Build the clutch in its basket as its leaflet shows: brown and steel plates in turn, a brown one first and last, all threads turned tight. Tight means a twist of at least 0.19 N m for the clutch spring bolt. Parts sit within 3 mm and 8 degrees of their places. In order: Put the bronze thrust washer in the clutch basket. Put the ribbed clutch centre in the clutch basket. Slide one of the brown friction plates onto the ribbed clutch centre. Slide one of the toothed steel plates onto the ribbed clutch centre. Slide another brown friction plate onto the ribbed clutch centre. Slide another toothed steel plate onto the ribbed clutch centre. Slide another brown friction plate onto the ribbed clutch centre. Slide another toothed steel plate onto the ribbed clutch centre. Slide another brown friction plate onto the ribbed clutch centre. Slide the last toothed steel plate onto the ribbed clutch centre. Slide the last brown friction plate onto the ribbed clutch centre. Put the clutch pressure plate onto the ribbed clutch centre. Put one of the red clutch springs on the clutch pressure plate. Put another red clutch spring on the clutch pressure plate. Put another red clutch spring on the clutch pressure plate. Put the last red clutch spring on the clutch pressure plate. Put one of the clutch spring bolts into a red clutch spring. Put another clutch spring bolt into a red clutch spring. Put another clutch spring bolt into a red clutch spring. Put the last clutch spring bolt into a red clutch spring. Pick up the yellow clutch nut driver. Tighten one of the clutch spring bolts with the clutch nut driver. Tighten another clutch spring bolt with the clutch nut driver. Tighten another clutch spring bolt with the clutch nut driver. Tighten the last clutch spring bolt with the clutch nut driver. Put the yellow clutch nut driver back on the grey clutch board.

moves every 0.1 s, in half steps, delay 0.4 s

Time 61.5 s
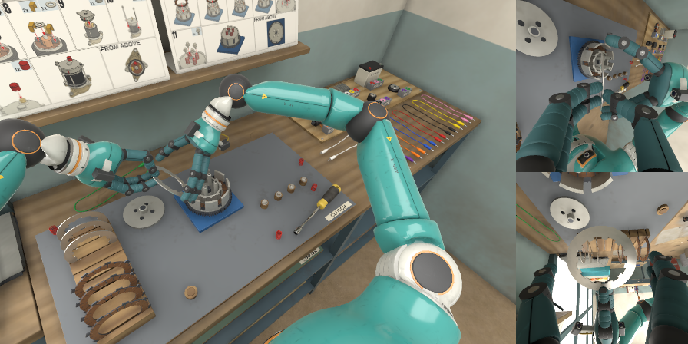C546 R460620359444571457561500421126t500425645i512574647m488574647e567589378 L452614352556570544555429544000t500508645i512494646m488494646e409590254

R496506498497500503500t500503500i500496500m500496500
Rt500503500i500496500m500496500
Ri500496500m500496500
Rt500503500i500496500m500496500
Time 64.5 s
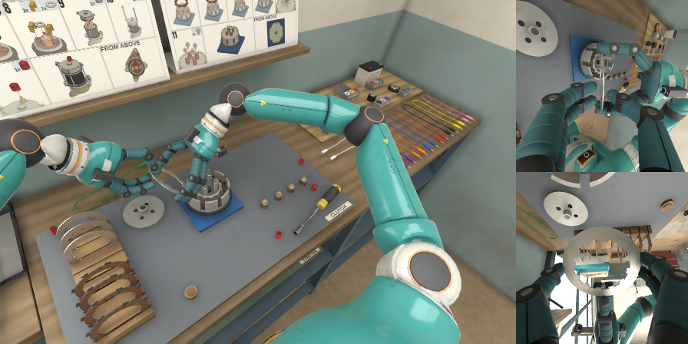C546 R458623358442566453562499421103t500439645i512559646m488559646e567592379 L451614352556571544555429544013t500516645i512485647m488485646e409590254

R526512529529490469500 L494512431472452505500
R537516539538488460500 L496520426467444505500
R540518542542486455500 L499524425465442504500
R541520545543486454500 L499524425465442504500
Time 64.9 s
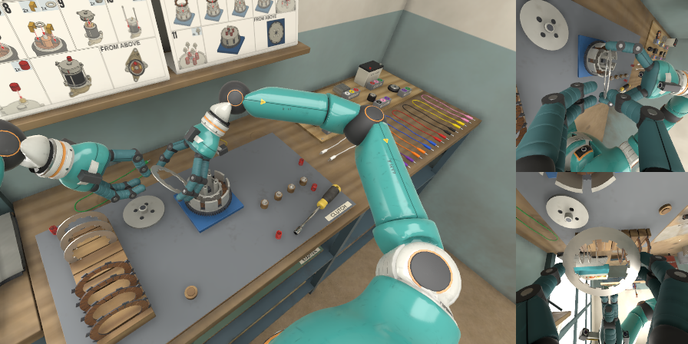C546 R459624359444570455562500422103t500439645i512559646m488559646e566591379 L448611345551573545551432554013t500516645i512485647m488485646e408587248

R541520545543486454500e451458471 L498524427465442504500
R535526538539488458500e459470475 L498522427465442504500
R527532528531492470500 L498522427465442504500
R517542516519496482500 L497524428465442504500
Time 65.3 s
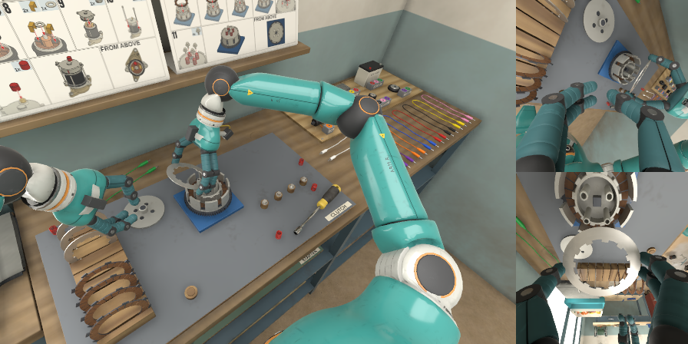C546 R468628368472593475570501428103t500439645i512559646m488559646e559584375 L447615329530586542523450584013t500516645i512485647m488485646e408580234

R507546508 L499524429465442504500e509482491
R502544501501498498500 L499526429465442504500
R499532497 L498526431468446503500
R499518497 L499532445472456503500
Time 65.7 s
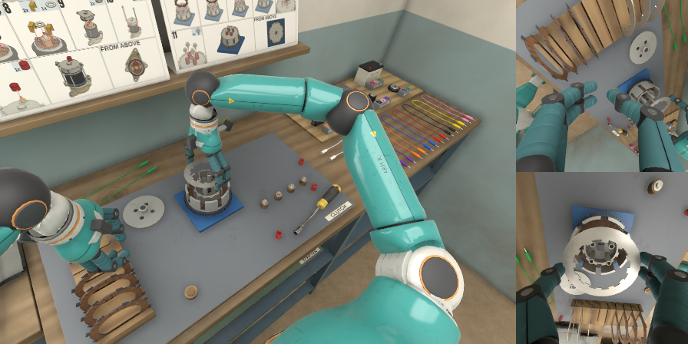C546 R475634376498600498575500434103t500439645i512559646m488559646e551578371 L445621312511595528485474595013t500516645i512485647m488485646e410576228

R500508500 L499542464481470502500
L499544482490486502500
R500500500 L501536494
L500522500
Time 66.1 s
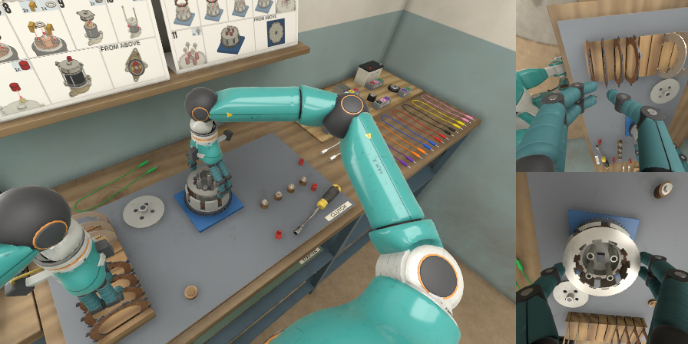C546 R476643376500600500576500435103t500439645i512559646m488559646e550581372 L445627297501600507447495585013t500516645i512485647m488485646e411574226

hold
hold
hold
R498504499502502501500 L501506498500498500500
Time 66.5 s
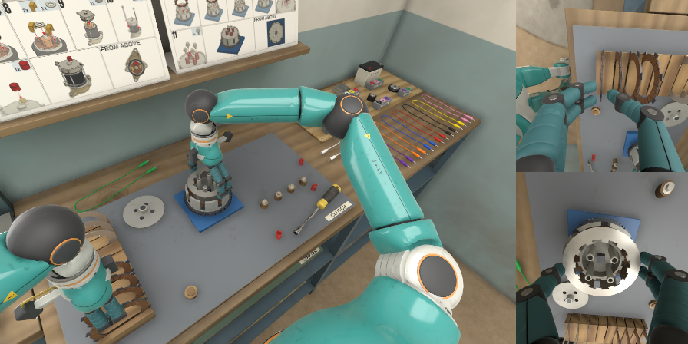C546 R476643376500600500576500435103t500439645i512559646m488559646e550582372 L445635293500600500439500579013t500516645i512485647m488485646e410576226

R498508499504502502500 L501514498
L501522498
R500502500 L500522500
L500518500
L500512500
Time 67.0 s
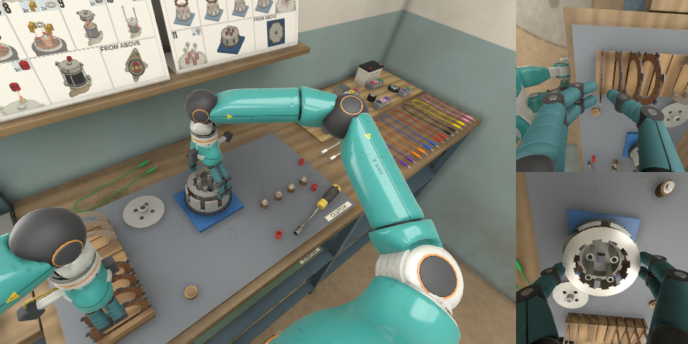C546 R476643376500600500575500434103t500439645i512559646m488559646e550582372 L445636293500600500439500579013t500516645i512485647m488485646e410576226

hold
hold
hold
Rt500502500i500498500m500498500 Lt500496500i500506499m500505500
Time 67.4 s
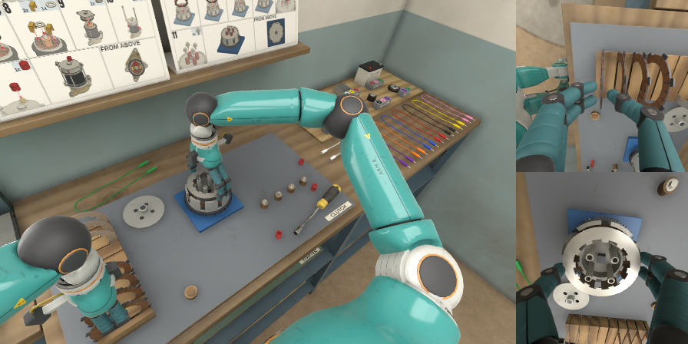C546 R475644376500600502575501434103t500439645i512559646m488559646e550582372 L445640293500600500438500579013t500516645i512485647m488485646e409578227

Rt500499500i500500501m500500501
Rt500499500i500502500m500502500 Lt500496500i500506500m500505500
Rt500497500i500503500m500503500 Lt500496500i500504500m500505500
Rt500496500i500504500m500504500 Lt500496500i500505500m500505500
Rt500491500i500510500m500510500 Lt500496500i500505500m500505500
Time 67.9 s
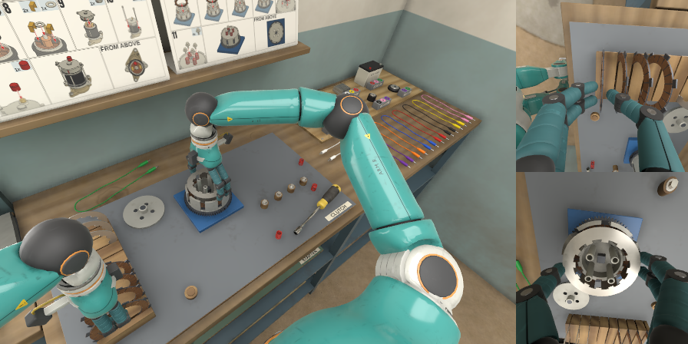C546 R475644376500600501575501434104t500438645i512559646m488559646e550582372 L445641293500600500438500579009t500514645i512488647m488487647e409578227

Ri500510500m500510500 Lt500499499i500501499m500501499
Rm500506500 Lt500496498i500503498m500503498
Ri500502500 Lt500492496i500505497m500505497
Li500506497
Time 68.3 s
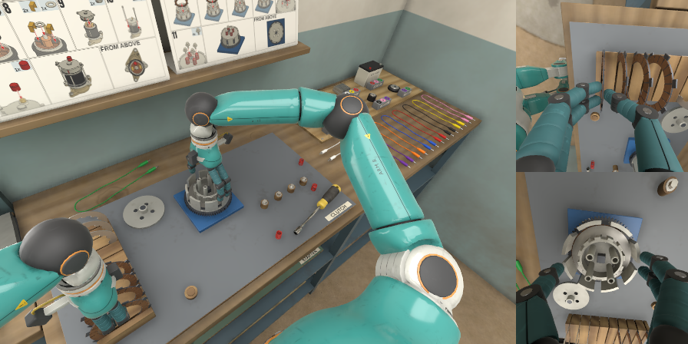C546 R475644376500600502575501434112t500434645i512563647m488563647e550582372 L445641293500600500438500579001t500510646i512492647m488492647e409578227

Lt500492497m500506498
hold
R500492500 Li500506498
R500478500 L500498500
R499468502 L501488498e503492497
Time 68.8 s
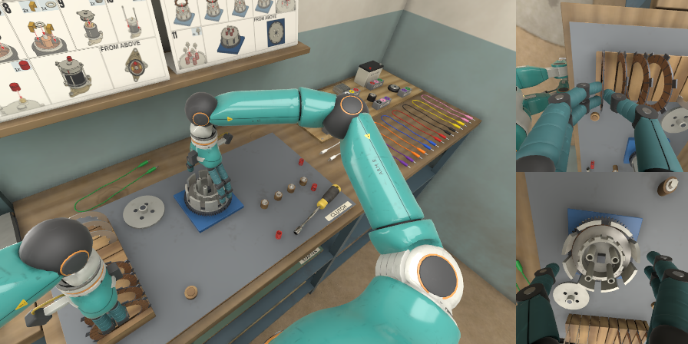C546 R475644376500600502575501434126t500428645i512571646m488571647e550582372 L445641293500600500438500579000t500509645i512493646m488493646e409578227

R500466500 L500476500e506486496
R500474500 L500466500
R500488500 L500458500
L500460500
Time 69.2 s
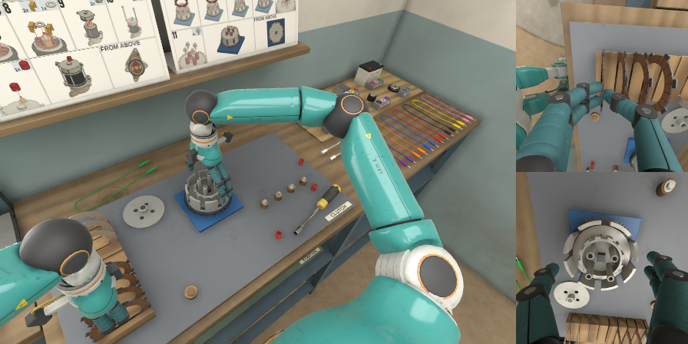C546 R476642376500600501575501434126t500428645i512571646m488571647e550581372 L445641293500600500438500579000t500509645i512493646m488493646e409578227

L500470500
R500500500 L500482500
hold
hold
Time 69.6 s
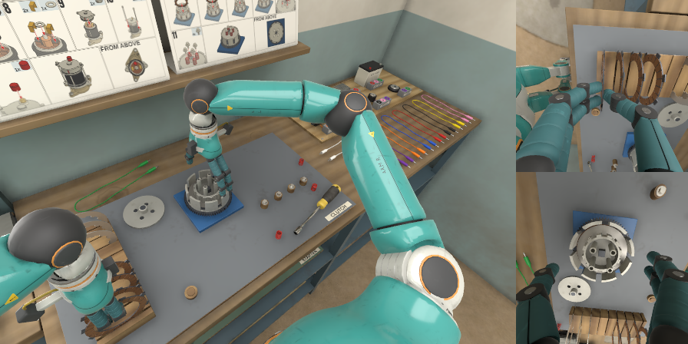C546 R476637376499600501575501434126t500428645i512571646m488571647e550579371 L445634293500600500438500579000t500509645i512493647m488493646e410575226

hold
Rt500497500i500503500m500503500 L511476509
L524448520
Ri500502500 L533428528
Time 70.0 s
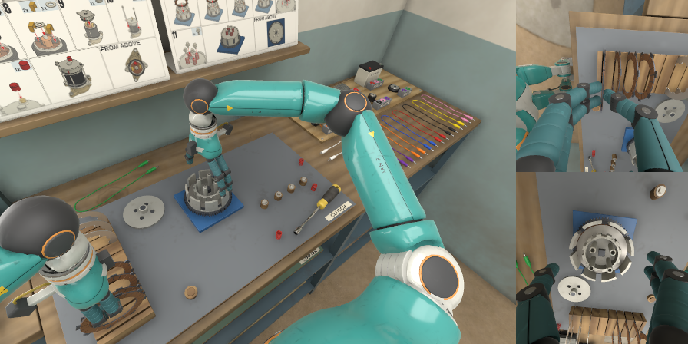C546 R475637376500600501575501434126t500428645i512571646m488571647e550579371 L445630293500600500438500579000t500509645i512493647m488493647e411574225

L536422532501502498500e516474547
L532432536505510498500e515478540
L521454540510518498500
L510476546519530498500
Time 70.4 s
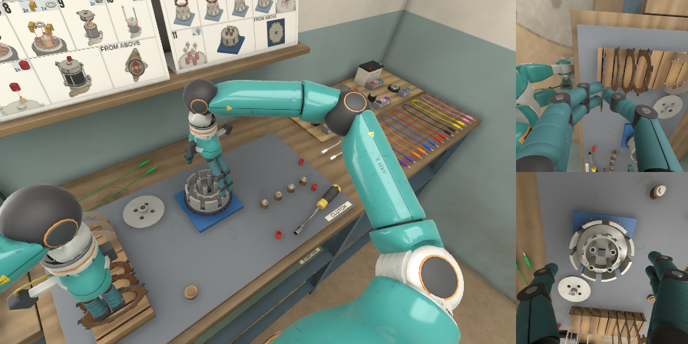C546 R475637376500600502575501434126t500425645i512574646m488574646e550579371 L447624295500600500438500579000t500509645i512493647m488493647e412572228

L502496549523540497500
L496506548525544498500
L495506550526544496500
L494506552526544496500
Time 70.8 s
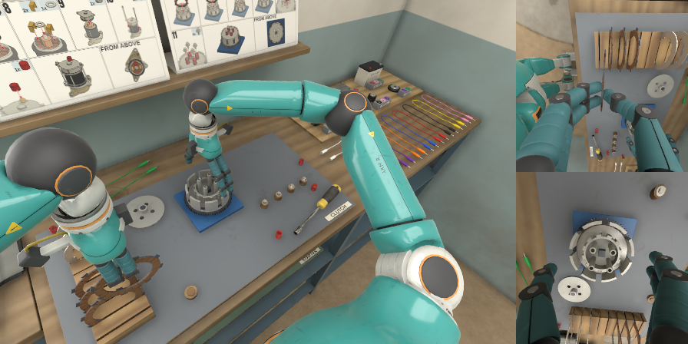C546 R476637376500600502575501434126t500425645i512574646m488574646e550579371 L454610303501600504444497583000t500509645i512493647m488493647e415567237

R500498500 L494506552528544497500
R497492497495502506500 L496506553528544497500
R493484490488504512500 L495506550526544496500
R487472485479506521500 L497506551526544496500e490524507
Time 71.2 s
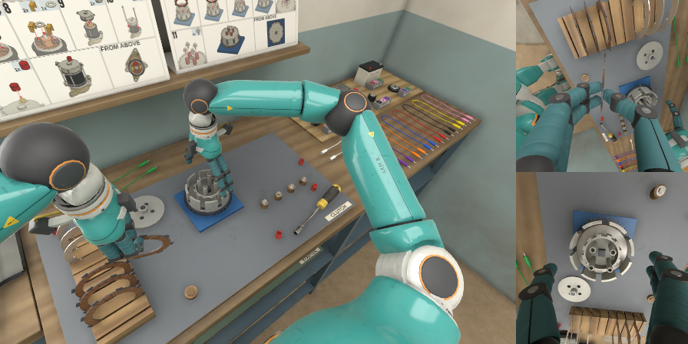C546 R475637376500600502575501434126t500425645i512574646m488574646e550579371 L454610314507598520472482594000t500509645i512493647m488493647e413571238

R481460478471510531500 L496506553526544496500e491522509
R481454474465512534500 L494506552526544496500
R479454473464510536500 L494506552528544497500
R477454474463510538500 L496508553528546497500
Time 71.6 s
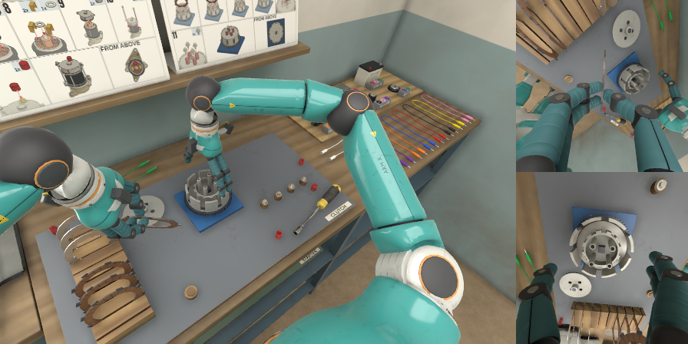C546 R475635375495600497574502433126t500425645i512574646m488574646e552579371 L453611326519592535503464593000t500509645i512493647m488493647e410576239

R477454474466510537500 L496506553526544496500
R478462475467510533500 L496506553526544496500
R478476475472508527500 L495506550525542498500
R476500476484506517500 L495506540519532498500
